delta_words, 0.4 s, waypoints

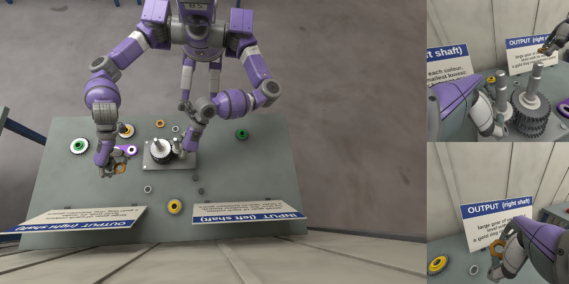R -302 762 169, 37 88 -31, -64 0 -77, 24, tips 18 20 107, 17 72 108, 6 45 63, -10 43 56. L -96 828 281, -48 88 0, 0 0 100, 22, tips 17 -21 107, 17 -70 108, 7 -45 63, -10 -43 56. Base. Camera 944, 6 93 35, 100 -6 0

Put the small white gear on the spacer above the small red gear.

R up 1 close 15t501514496i502487495m500500501r500500500 L right 41 up 14 away 1 tipaway 0 open 6t499504500i499494499m500502510r500502509 B500500500
